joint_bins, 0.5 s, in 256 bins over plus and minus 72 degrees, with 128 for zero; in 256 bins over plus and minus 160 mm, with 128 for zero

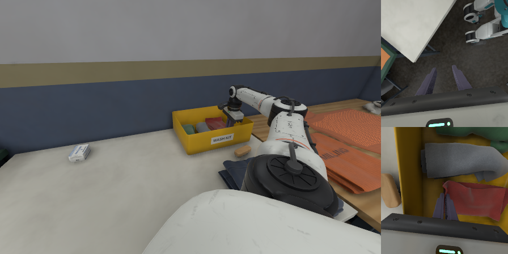R joints 91 102 -92 51 90 -83 -92, 198 -817 27, 7 -9 -99, 65 -75 11, 5. L joints 97 72 -58 118 108 -112 -39, 365 315 222, 15 -10 -98, -99 -1 -15, 51. Torso joints 284. Base. Head -66 29. Camera 107 -83 461, 36 -80 -48, -91 -41 0

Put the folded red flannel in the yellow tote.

127 128 129 125 128 122 123 0 128 128 128 128 128 128 128 101 128 128 128 128 128 128
